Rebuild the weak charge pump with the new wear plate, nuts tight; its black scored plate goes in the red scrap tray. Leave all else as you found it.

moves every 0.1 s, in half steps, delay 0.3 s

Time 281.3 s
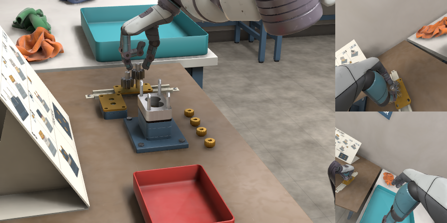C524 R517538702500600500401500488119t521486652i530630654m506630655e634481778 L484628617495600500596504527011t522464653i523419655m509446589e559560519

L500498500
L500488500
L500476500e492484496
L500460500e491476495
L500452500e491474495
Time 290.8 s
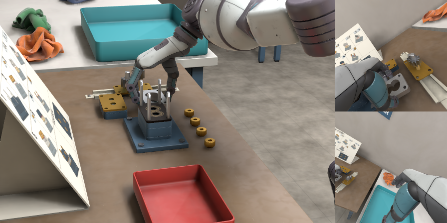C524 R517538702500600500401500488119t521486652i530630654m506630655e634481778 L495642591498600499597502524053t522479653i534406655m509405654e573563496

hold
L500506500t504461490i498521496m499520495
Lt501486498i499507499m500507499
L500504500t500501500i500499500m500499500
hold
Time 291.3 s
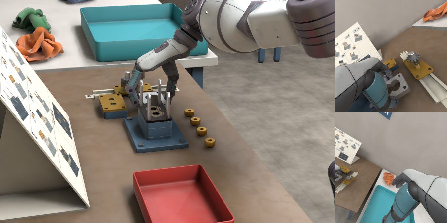C524 R517539702500600500401500488119t521486652i530630654m506630655e634481778 L495643591498600499597502524053t521479653i534406655m509405654e573564496

Li500499500
Lt500499500m500499500
Lt500502500i500497500m500497500
Lt500506500i500493500m500493500
Lt500509500i500490500m500491500
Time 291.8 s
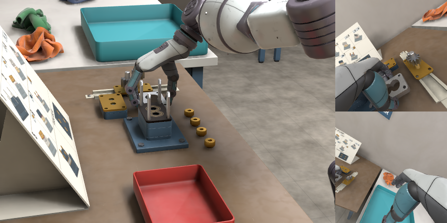C524 R517539702500600500401500488119t521486652i530630654m506630655e634481778 L495644591498600499597502524058t521482653i534404655m509403654e573564496

Lt500508500i500491500m500490500
Lt500504500i500495500m500495500
Lt500501500i500499500
Li500502500m500501500
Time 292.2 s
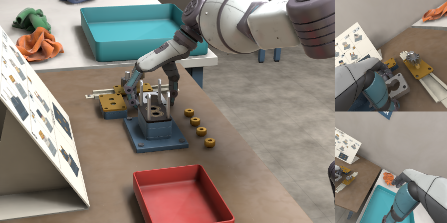C524 R517538702500600500401500488119t521486652i530630654m506630655e634481778 L495644591498600499597502524076t521490653i534394655m509394654e573564496

Lt500499500m500502500
Li500501500
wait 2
L500486500t500502500i500498500m500498500
L502472499
L501450494
L500436487e497466480
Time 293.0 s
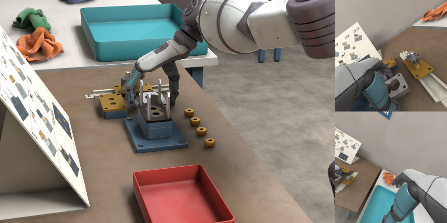C524 R517538702500600500401500488119t521486652i530630654m506630655e634481778 L495644591498600499597502524076t521491653i534394655m509393654e573564496

L500418474e500452467
L502408463e508446458
L502404450e515446451
L502406440e523446444
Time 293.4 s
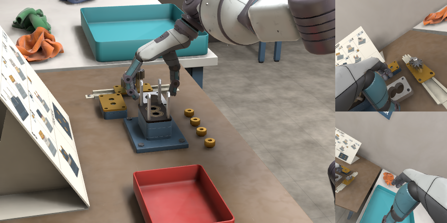C524 R517538702500600500401500488119t521486652i530630654m506630655e634481778 L495635590497600499597503524080t521492653i534392655m509392654e573560494

L504430421e537454436
L502450405e552460430
L503478394e562470429
L503494396e564478435
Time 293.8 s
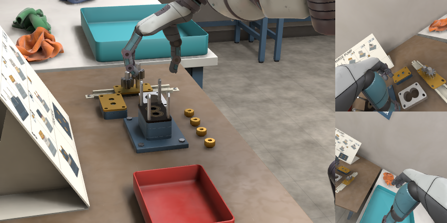C524 R517539702500600500401500488119t521486652i530630654m506630655e634482778 L496614579497600499597503524080t521492653i534392655m509392654e578547481

L503508409e556488449
L502518430e545494463
L501526462
L499524486500500500500
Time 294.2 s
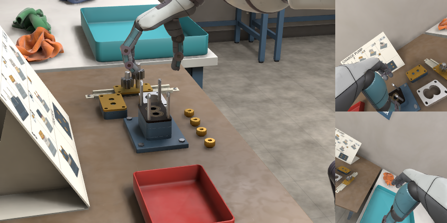C524 R517538702500600499401500488119t521486652i530630654m506630655e634481778 L496609558497600499597503524080t521492653i534392655m509392654e590542468

L500518500
hold
hold
hold
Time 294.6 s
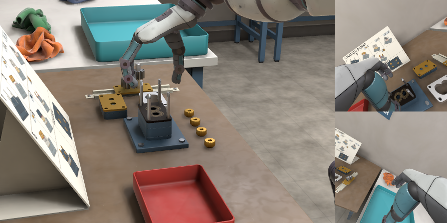C524 R517538702500600500401500488119t521486652i530630654m506630655e634481778 L496614551498600499597502524080t521492653i534392655m509392654e593543465

L500502500
hold
hold
hold
L500510500
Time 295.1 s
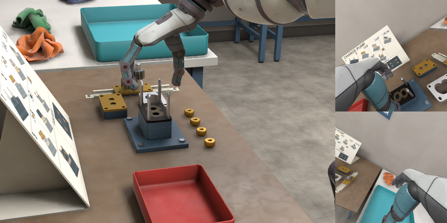C524 R517538702500600500401500488119t521486652i530630654m506630655e634481778 L497615551498600499597502524080t521492653i534392655m509392654e593543465

L500524500
L500540500
L500546500
L500550500e499518506
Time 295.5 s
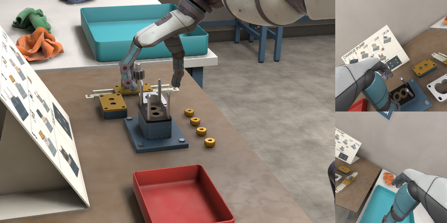C524 R517538702500600500401500488119t521486652i530630654m506630655e634481778 L497617551498600499597502524080t521492653i534392655m509392654e593545466

L500552500e499518506
L499544498e499518506
L500536500t500498500i500501500m500502500e501516504
L500524500t500495500i500504500m500505500
